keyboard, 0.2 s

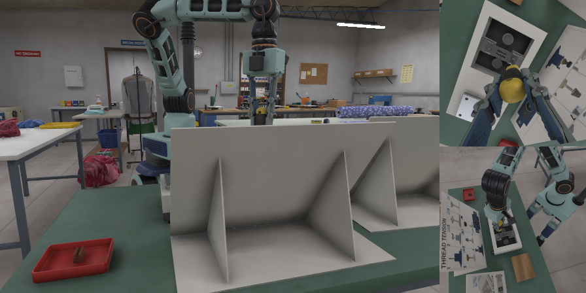R 114 75 724, 0 100 0, 82 0 -57, 30. Base. Camera 318, 0 20 98, 100 0 0

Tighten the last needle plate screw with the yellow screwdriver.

> d1 s2 e26 x29
